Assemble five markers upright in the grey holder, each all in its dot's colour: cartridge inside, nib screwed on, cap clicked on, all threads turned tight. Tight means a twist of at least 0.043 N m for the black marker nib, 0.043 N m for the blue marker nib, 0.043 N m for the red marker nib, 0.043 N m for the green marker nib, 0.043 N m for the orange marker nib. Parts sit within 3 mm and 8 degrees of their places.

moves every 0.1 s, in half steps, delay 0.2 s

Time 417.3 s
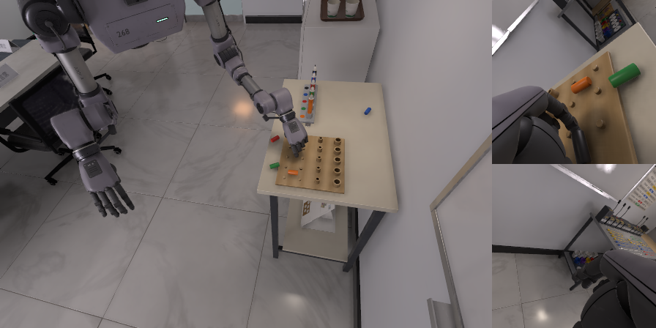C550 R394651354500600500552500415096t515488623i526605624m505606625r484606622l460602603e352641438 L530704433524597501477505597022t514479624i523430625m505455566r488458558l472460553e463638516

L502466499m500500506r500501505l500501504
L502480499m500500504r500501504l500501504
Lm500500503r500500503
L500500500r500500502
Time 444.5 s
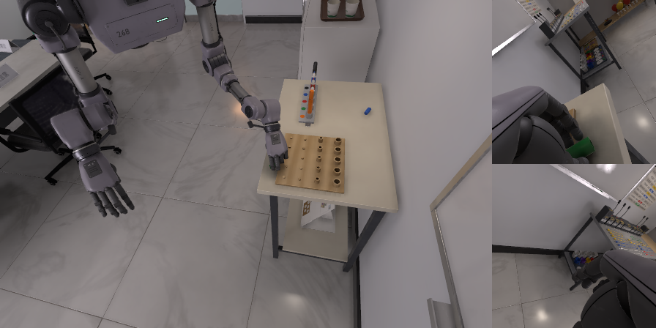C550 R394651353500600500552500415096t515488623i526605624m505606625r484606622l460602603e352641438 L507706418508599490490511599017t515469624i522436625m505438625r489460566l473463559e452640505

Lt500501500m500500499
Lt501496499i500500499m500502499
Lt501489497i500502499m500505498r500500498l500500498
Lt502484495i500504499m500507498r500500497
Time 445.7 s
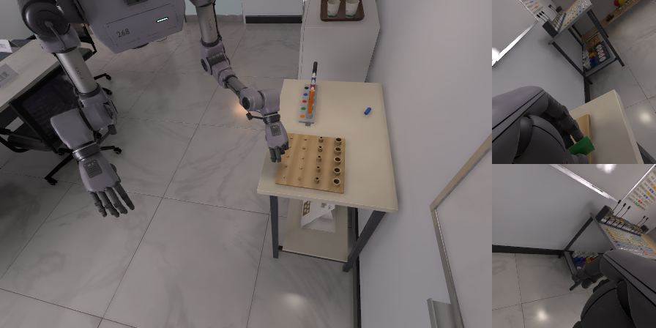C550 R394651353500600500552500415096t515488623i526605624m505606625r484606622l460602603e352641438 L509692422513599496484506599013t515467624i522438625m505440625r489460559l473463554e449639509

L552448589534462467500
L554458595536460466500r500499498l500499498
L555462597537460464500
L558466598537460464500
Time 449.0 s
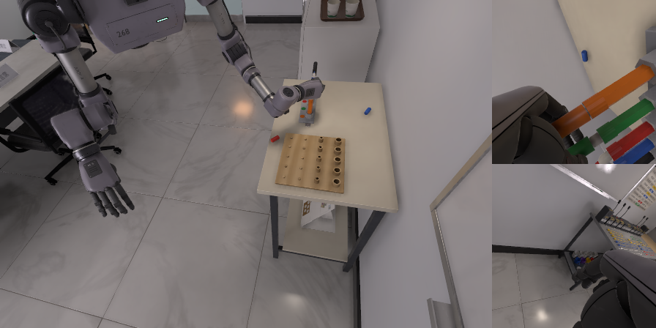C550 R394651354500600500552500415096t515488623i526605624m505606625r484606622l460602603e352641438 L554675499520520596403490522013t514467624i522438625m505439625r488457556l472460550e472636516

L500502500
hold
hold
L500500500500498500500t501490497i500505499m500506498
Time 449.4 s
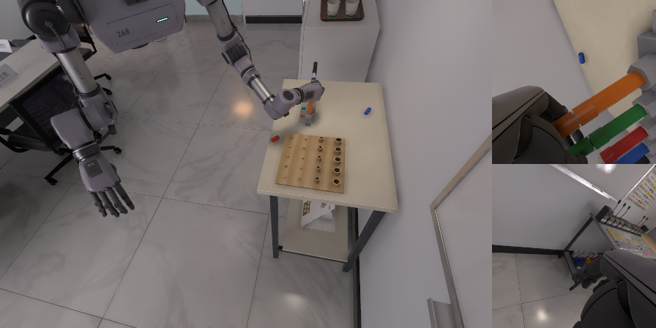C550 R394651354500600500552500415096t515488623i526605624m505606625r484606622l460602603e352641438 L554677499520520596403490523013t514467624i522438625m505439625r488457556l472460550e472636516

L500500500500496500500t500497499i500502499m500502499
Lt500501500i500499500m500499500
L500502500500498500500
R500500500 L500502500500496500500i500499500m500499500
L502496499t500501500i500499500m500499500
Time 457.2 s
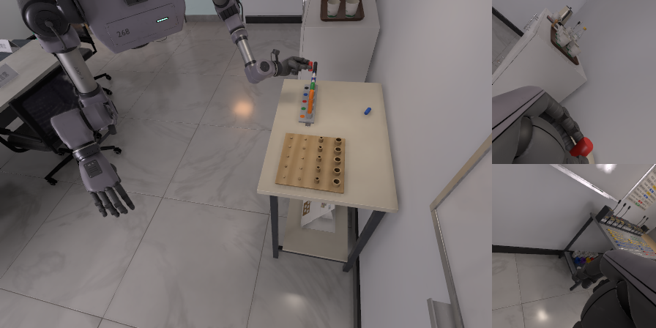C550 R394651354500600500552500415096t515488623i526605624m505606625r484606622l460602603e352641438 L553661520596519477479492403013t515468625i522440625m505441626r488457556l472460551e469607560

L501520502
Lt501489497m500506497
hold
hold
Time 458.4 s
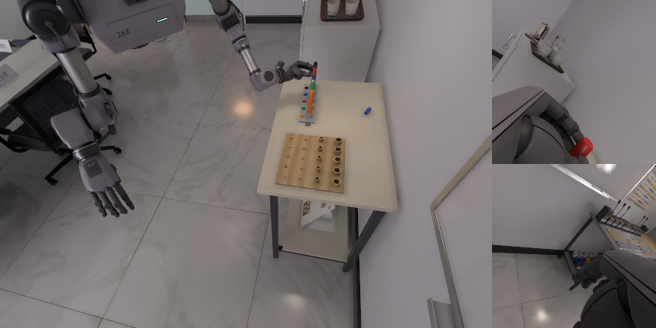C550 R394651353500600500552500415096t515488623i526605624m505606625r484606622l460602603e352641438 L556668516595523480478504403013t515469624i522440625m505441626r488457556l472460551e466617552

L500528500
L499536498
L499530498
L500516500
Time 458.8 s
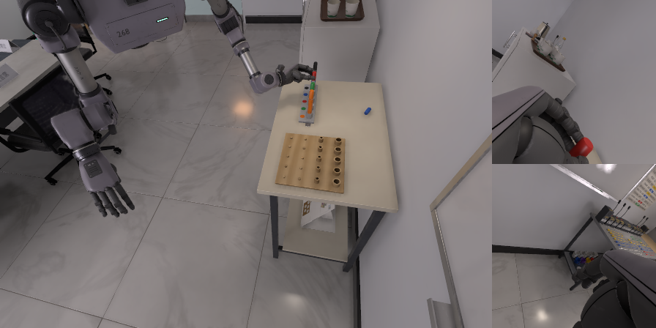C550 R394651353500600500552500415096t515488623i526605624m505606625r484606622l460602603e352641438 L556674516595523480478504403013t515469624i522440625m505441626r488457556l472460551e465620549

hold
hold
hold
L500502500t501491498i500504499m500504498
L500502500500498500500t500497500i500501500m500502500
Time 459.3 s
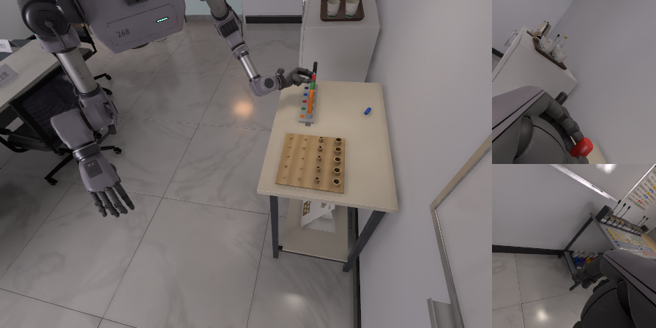C550 R394651353500600500552500415096t515488623i526605624m505606625r484606622l460602603e352641438 L556676516595523480478504403013t515469624i522440625m505441626r488457556l472460551e465621547

L499500498500496500500t500501500i500499500m500499500
L499500498500496500500
L500500500500496500500i500499500
L500498500t500501500i500499500m500499500
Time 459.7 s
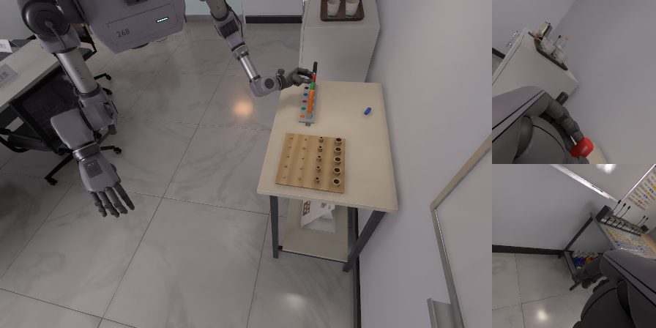C550 R394651353500600500552500415096t515488623i526605624m505606625r484606622l460602603e352641438 L556676515595523481480504402017t515470625i522439626m505439626r488457556l472460551e465621546

L500482500500498500500t500503500i500497500m500497500
L500464500t500507500i501493500m500491500r500501503l500501502
L502442499t500505500m500492500r500502506l500501504
L500432500t500502500m500495500r500502508l500501504
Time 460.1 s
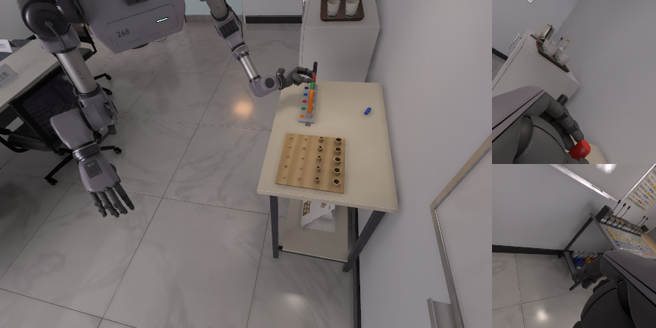C550 R394651353500600500552500415096t515488623i526605624m505606625r484606622l460602603e352641438 L556672515596523483481504402022t515473625i522436626m505436626r488458556l472460551e465620548

L500438500l500501505
L501454502r500500504l500501504
L500476500r500500503l500501504
hold
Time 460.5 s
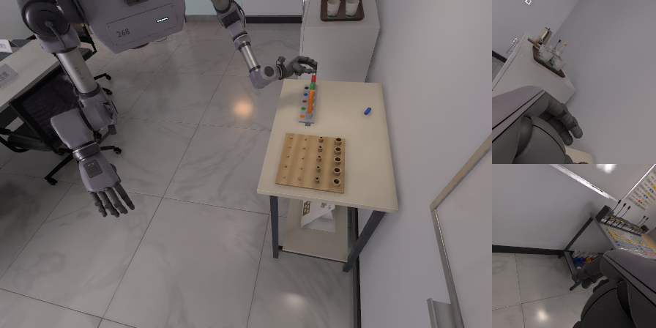C550 R394651354500600500552500415096t515488623i526605624m505606625r484606622l460602603e352641438 L556660516596524483481504402029t515475625i522431626m505431626r489460564l473462557e469612555

L500500500
hold
hold
hold
B502501504
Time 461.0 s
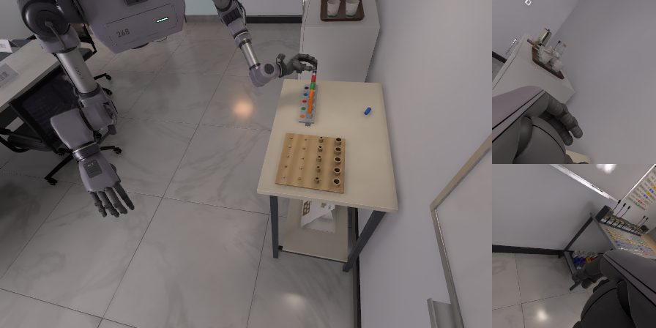C550 R394651354500600500552500415096t515488623i526605624m505606625r484606622l460602603e352641438 L556659516596523483481504402029t515475625i522431626m505431626r489460566l473462559e470612556

B506504514
B513508528
B520513543
B526517556
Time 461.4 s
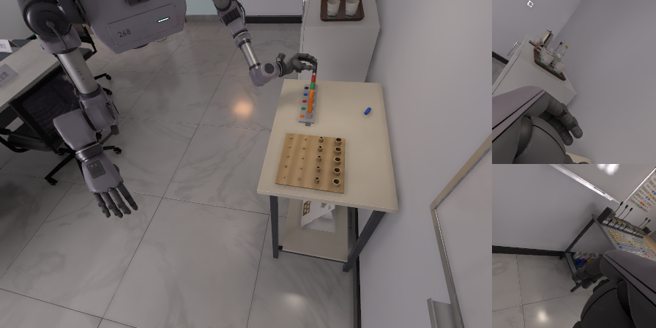C550 R400651352500600500556500417096t515488623i526605624m505606625r484606622l460602603e356641435 L556659520596523487485504401029t515475625i522431626m505431626r489460566l473462559e469612557

B530520566
B533521572
B534522574
B534523576
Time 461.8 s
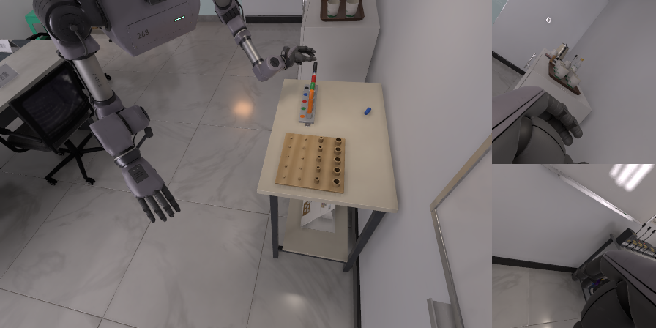C550 R436651348500600500570500428096t515488623i526605624m505606625r484606622l460602603e377641421 L559659541597523504503504400029t515475625i522431626m505431626r489460566l473462559e466612561

B532522572
B529520565
B525517556
B520513544
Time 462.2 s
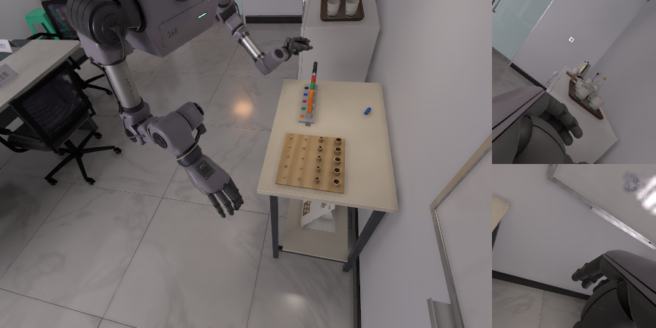C550 R476651351499600500583500444096t515488623i526605624m505606625r484606622l460602603e403641411 L556659566594523524524504403029t515475625i522431626m505431626r489460566l473462559e460612566

B514508529
B506504513
hold
hold
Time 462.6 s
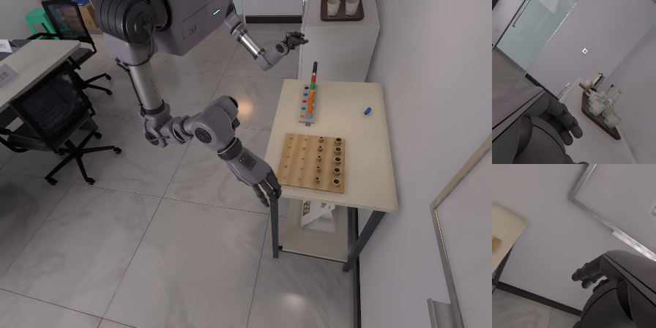C550 R494651355500600500588500452096t515488623i526605624m505606625r484606622l460602603e415641408 L553659577592523533533504406029t515475625i522431626m505431626r489460566l473462559e458612568

hold
hold
hold
hold
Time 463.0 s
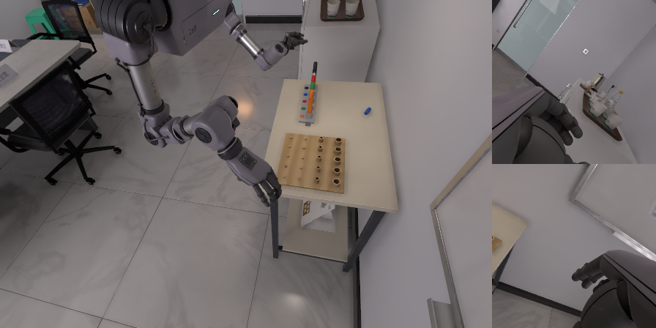C550 R493651355500600500588500452096t515488623i526605624m505606625r484606622l460602603e414641408 L553659577592523533533504406029t515475625i522431626m505431626r489460566l473462559e458612568

L500478500
L502456499
L508438493493496494500
L515434479482492488500
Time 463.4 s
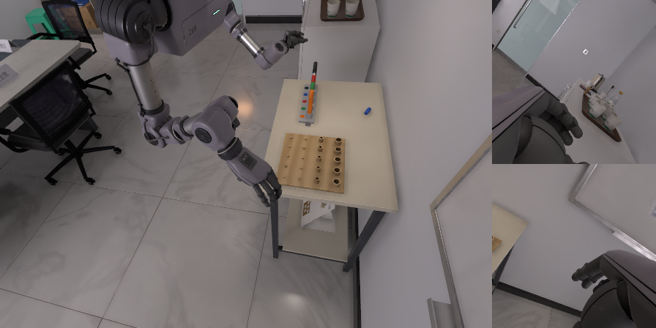C550 R493651355500600500588500452096t515488623i526605624m505606625r484606622l460602603e414641408 L553655576591523533533504406029t515475625i522431626m505431626r489460566l473462559e459609571

L530454456466484474500
L544480438453476462500
L553508426445470457500
L556522422439468455500
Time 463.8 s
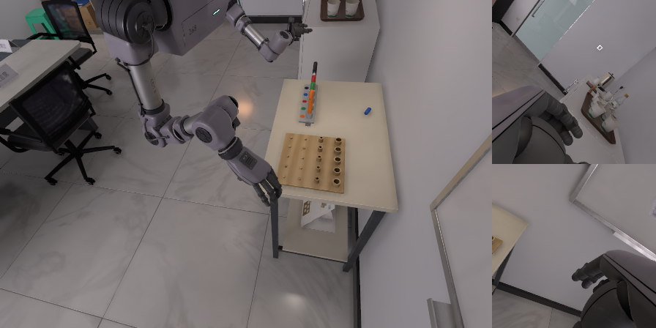C550 R493651355500600500588500452096t515488623i526605624m505606625r484606622l460602603e415641408 L558645569591516539541477412029t515475625i522431626m505431626r489460566l473462559e464612569

L556532424439466455500
L556536424439466455500
L556540424439464455500
L554538425440462457500
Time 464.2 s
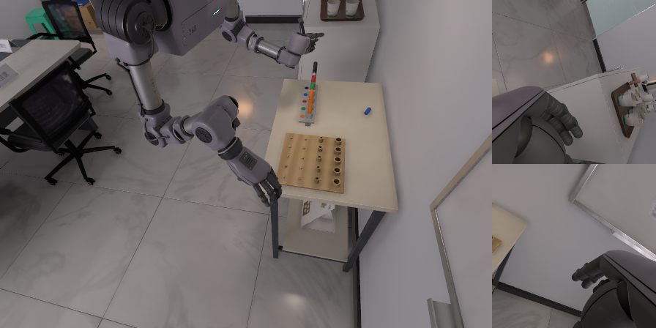C550 R493651355500600500588500452096t515488623i526605624m505606625r484606622l460602603e415641408 L568650555584508553545435438029t515475625i522431626m505431626r489460566l473462559e470628552

L555536427439460459500
L554534430440460461500
L554534430441458463500
L553532432439458466500
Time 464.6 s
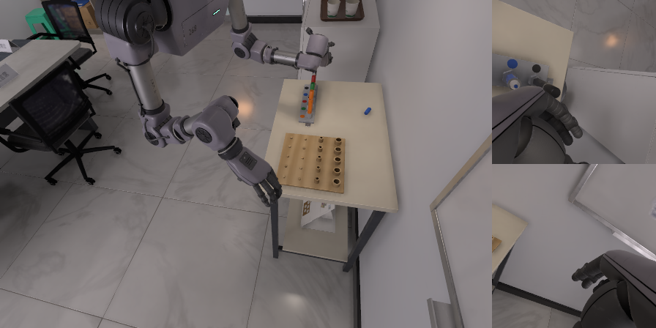C550 R493651355500600500588500452096t515488623i526605624m505606625r484606622l460602603e415641408 L581659539567513574527404492029t515475625i522431626m505431626r489460566l473462559e486638528

L555532431438456466500
L553528437438454468500
L553528437437454471500
L553530437436454473500
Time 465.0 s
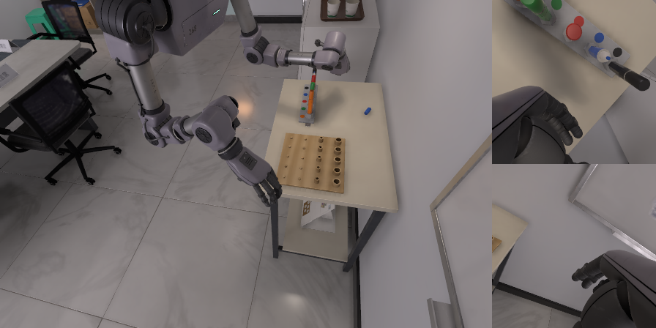C550 R493651355500600500588500452096t515488623i526605624m505606625r484606622l460602603e415641408 L590665526549530582503406533029t515475625i522431626m505431626r489460566l473462559e496639520

L553530437435454476500
L551528439434454479500
L550530442433452481500
L549530444431454484500
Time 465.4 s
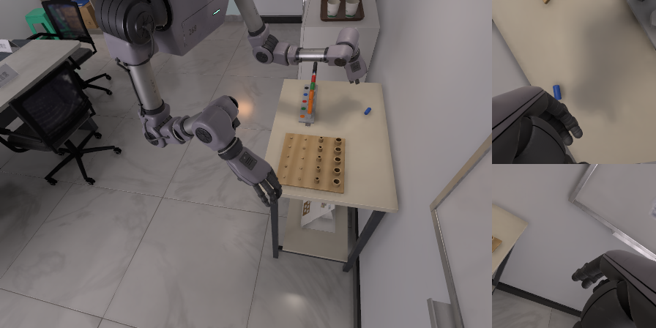C550 R493651355500600500588500452096t515488623i526605624m505606625r484606622l460602603e415641408 L600672512530560574469433567029t515475625i522431626m505431626r489460566l473462559e505636516

L549532444430456486500
L550536446429456489500
L547548449433458494500
L540558459443466497500
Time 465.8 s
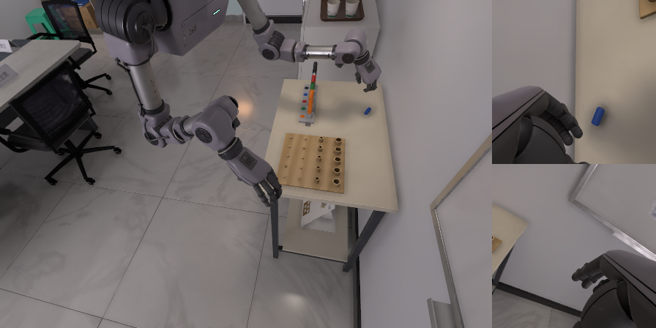C550 R493651355500600500588500452096t515488623i526605624m505606625r484606622l460602603e415641408 L612681497515591540436478574029t515475625i522431626m505431626r489460566l473462559e513633517

L524558473463478497500
L509548490484490498500
L500530500495498498500
L499512503
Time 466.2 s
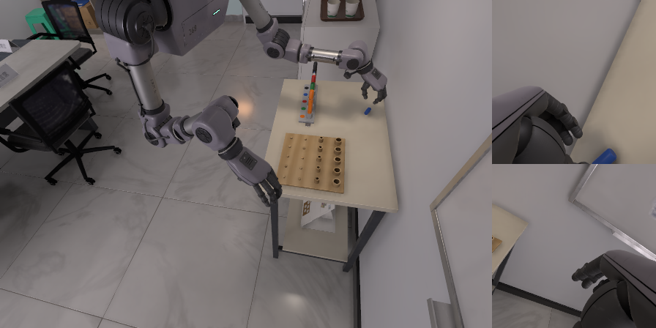C550 R493651355500600500588500452096t515488623i526605624m505606625r484606622l460602603e415641408 L617692489511598515423499564029t515475625i522431626m505431626r489460566l473462559e517632515

hold
hold
L503520501502498499500
L503538503504496499500
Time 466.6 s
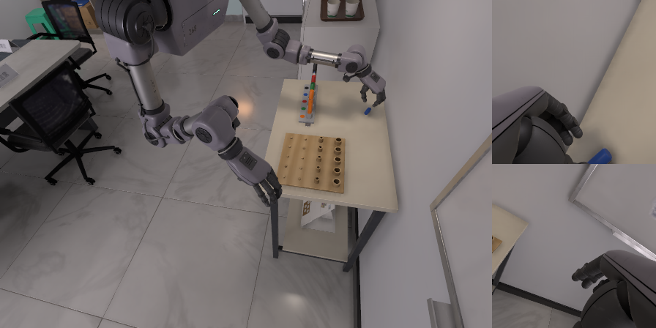C550 R493651355500600500588500452096t515488623i526605624m505606625r484606622l460602603e415641408 L617694490512598514423500564029t515475625i522431626m505431626r489460566l473462559e516632515

L503546501503498497500
L503546503503498497500
L503544503
L503536503
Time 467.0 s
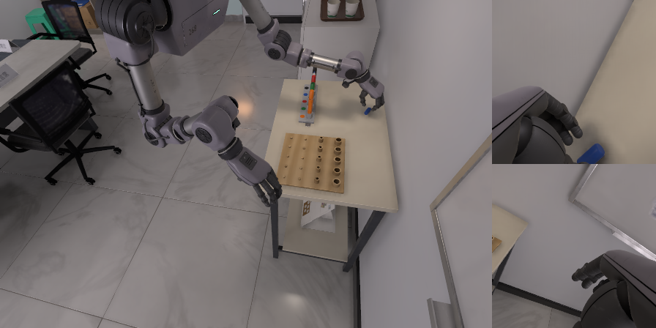C550 R493651355500600500588500452096t515488623i526605624m505606625r484606622l460602603e415641408 L618702490513598516422500563029t515475625i522431626m505431626r489460566l473462559e518632511

L501522502
hold
hold
Li500499500
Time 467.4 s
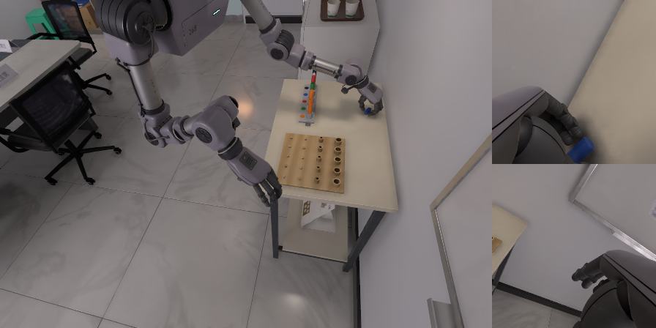C550 R493651355500600500588500452096t515488623i526605624m505606625r484606622l460602603e415641408 L619707491514598517422500563029t515475625i522432625m505431626r489460566l473462559e520631509

Lt500497500i500502500m500503500
Lt500494500i500505500m500506500
hold
Lt500495500i499506500m500506500
Lt500495500i499506500m500506500
Lt500495500i499506500m500506500
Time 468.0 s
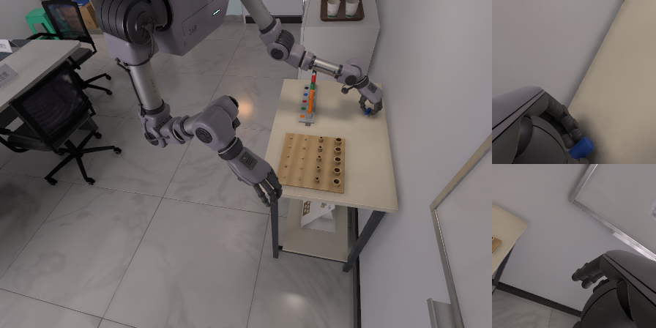C550 R493651355500600500588500452096t515488623i526605624m505606625r484606622l460602603e415641408 L619707490514598516422500563018t515469625i522436626m505437626r489460566l473462559e520631509

Lt500500499i499507499m500501499
Lt501494498i500503499m500503498
Lt502487496i500504498m500505497r500500497l500500498
Lt502482495i500505498m500507497
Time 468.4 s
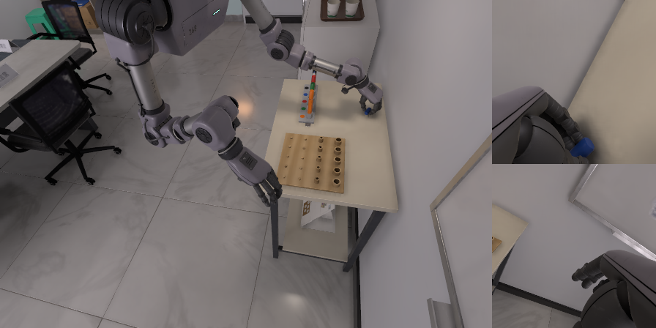C550 R493651355500600500588500452096t515488623i526605624m505606625r484606622l460602603e415641408 L619707490514598517422500563015t514470625i522440626m505440626r489460566l473462559e520631509

L498500501i500506498r500500497l500500497
L498482501r500500497
L495460504504504500500t502485495i499508497m500507497r500500497l500500498
L486444518522520496500l500500498
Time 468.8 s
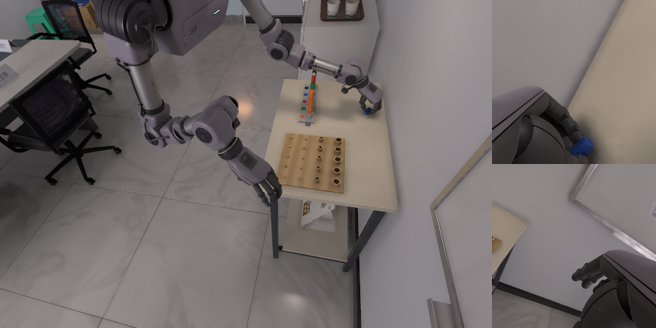C550 R493651355500600500588500452096t515488623i526605624m505606625r484606622l460602603e415641408 L619706491513598517422500563013t515467624i522439626m505440625r489460563l473462557e519631510

L473440536539538491500r500500497l500500498
L461448548552548490500
L455456556560554489500r500499497l500499498
L455464561563554490500
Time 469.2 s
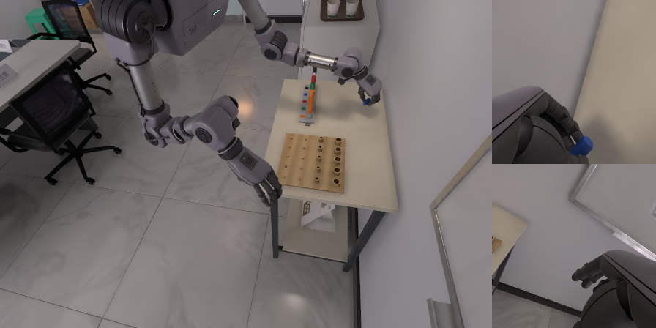C550 R493651355500600500588500452096t515488623i526605624m505606625r484606622l460602603e415641408 L615695496522592532434490575013t515467624i522439625m505440625r489460559l473462555e514633515

L455466565565554492500
L453464568569552495500r500499499l500499498
L452464568569550495500
L452462568569550496500
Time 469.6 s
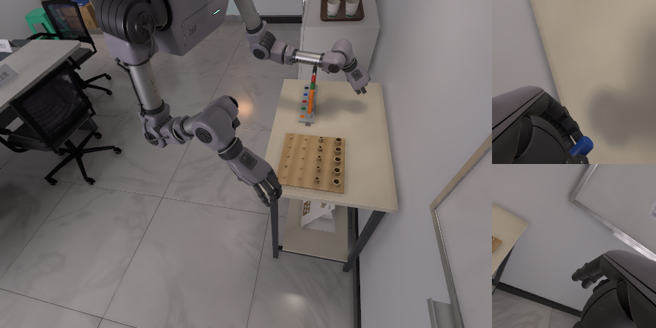C550 R493651355500600500588500452096t515488623i526605624m505606625r484606622l460602603e415641408 L605685512549565558468451581013t515467624i522439625m505440625r488459557l473461553e500636525

L453460566570548498500
L453456561570546498500
L452456558573546499500
L451456549572546502500
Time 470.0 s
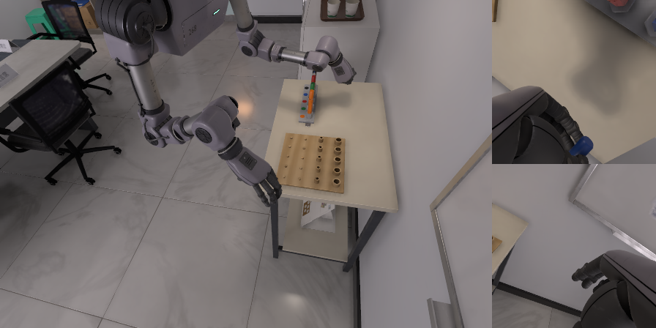C550 R493651355500600500588500452096t515488623i526605624m505606625r484606622l460602603e414641408 L597676524570536562489420559013t515467624i522439625m505440625r488458557l472461551e491636532

L452454542572546504500
L454454535573546506500
L453456529573544506500
L454458520572544508500
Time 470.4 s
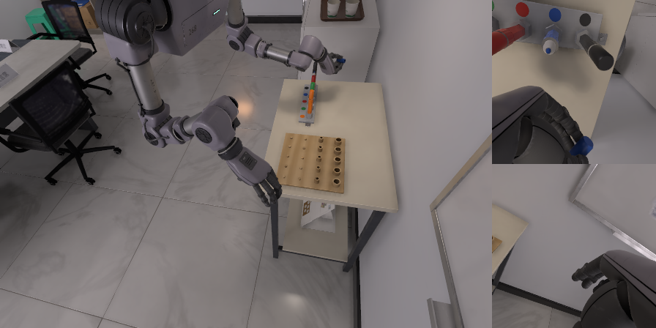C550 R493651355500600500588500452096t515488623i526605624m505606625r484606622l460602603e414641408 L587664534590507543505400505013t515467624i522439625m505440625r488458557l472461551e474633544

L454462514572542508500
L455468511575540510500
L454474509577538511500
L453480506578536513500
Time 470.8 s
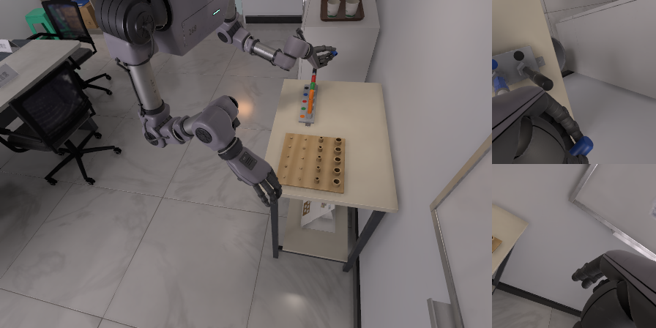C550 R493651355500600500588500452096t515488623i526605624m505606625r484606622l460602603e414641408 L577656536599498513504412453013t515467624i522439625m505440625r488458557l472461551e463627552

L453488506577532511500
L452496504579530510500t501486496r500499499l500499499
L449506503581530509500
L451520500576528509500
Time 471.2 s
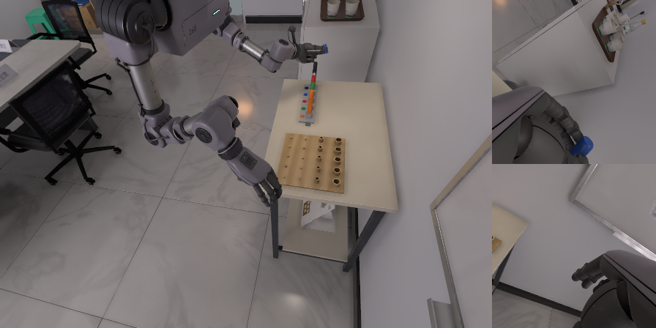C550 R493651355500600500588500452096t515488623i526605624m505606625r484606622l460602603e415641408 L567653537599506489494452412013t515467624i522439625m505440625r488458556l472460551e454620558

L450534498572526508500t501487496i500506498m500506498
L464542497550518506500
L484542498522508502500t501485495i500507498
L497528499m500507497
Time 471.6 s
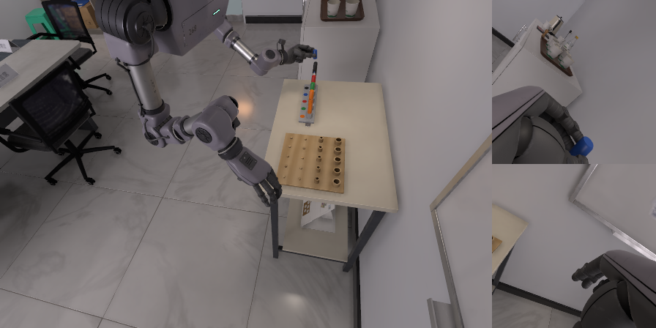C550 R493651355500600500588500452096t515488623i526605624m505606625r484606622l460602603e415641408 L557660536596520479479497402013t514468624i522439625m505440626r488457556l472460550e448616559

hold
L500500500500500500500
L500500500
hold
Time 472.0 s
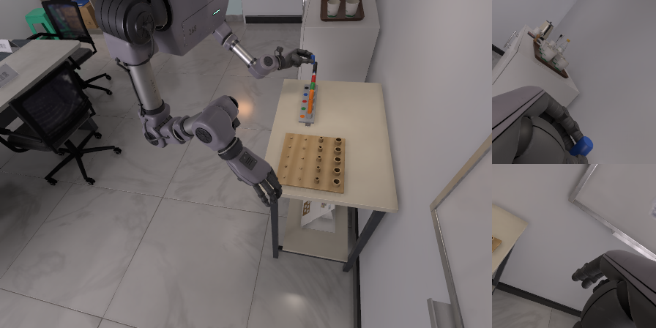C550 R493651355500600500588500452096t515488623i526605624m505606625r484606622l460602603e415641408 L557663536595521478478500403013t514467624i522439625m505440626r488457556l472460550e448618558

hold
L503504492501500504500
L504510483502500506500
L506512476501500508500
L506512476501500508500
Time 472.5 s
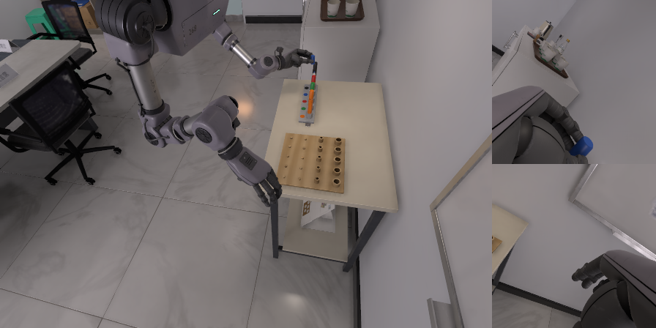C550 R493651355500600500588500452096t515488623i526605624m505606625r484606622l460602603e415641408 L557664535595522478478501403013t514467624i522439625m505440626r488457556l472460550e448618557

L506512478503500507500
L505512481502500506500
L504512488
L502512495501500502500
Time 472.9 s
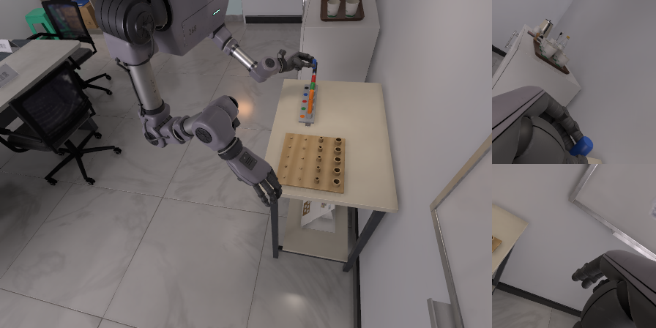C550 R493651355500600500588500452096t515488623i526605624m505606625r484606622l460602603e415641408 L558667530594527479478501402013t514467624i522439625m505440626r488457556l472460550e447622551

L500512500
L500516500
L500528500
L500536500
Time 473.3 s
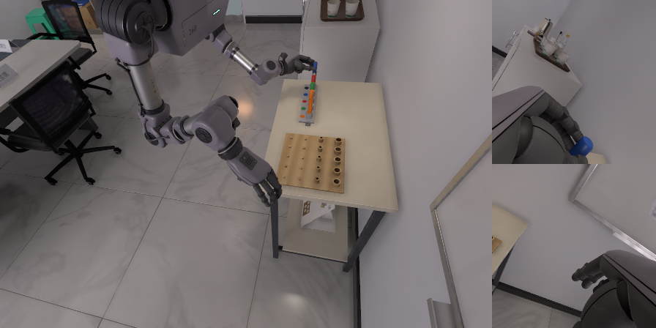C550 R493651355500600500588500452096t515488623i526605624m505606625r484606622l460602603e415641408 L559669529593529479478501402013t514467624i522439625m505440626r488457556l472460550e447623549

L500530500
L500518500
hold
hold
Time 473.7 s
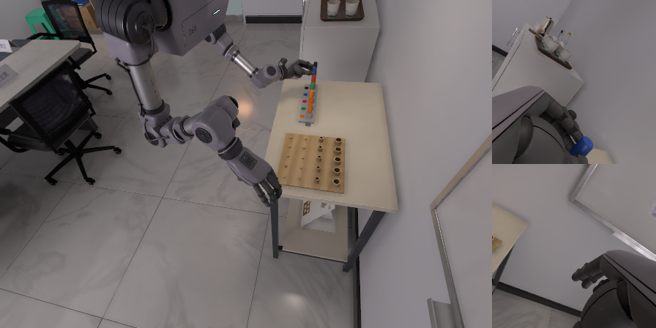C550 R493651355500600500588500452096t515488623i526605624m505606625r484606622l460602603e415641408 L559675529594528479478501402013t514467624i522439625m505440626r488457556l472460550e449625547

Lt503486495
hold
Lt502489497i500506498m500505498
Lt500496499i500502499m500502499
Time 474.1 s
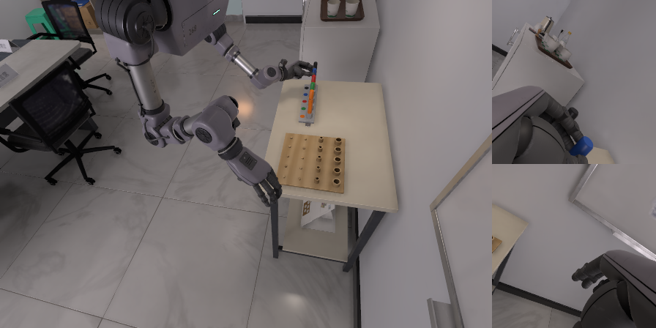C550 R493651355500600500588500452096t515488623i526605624m505606625r484606622l460602603e415641408 L559676529593529479478501402013t515467624i522439625m505440626r488457556l472460550e449626547

L500500500500498500500t499500500i500499500m500499500
L500500500500496500500t499500500
Lt499500500i500499500m500499500
L500500500500498500500t500501500i500499500m500499500
